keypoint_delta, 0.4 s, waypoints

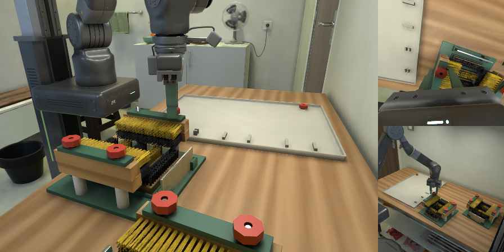R -37 181 537, 0 100 1, -1 1 -100, 38. Base. Camera 301, 0 38 92, 100 1 0

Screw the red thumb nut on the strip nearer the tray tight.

R500500500457501481543500518 B500501500
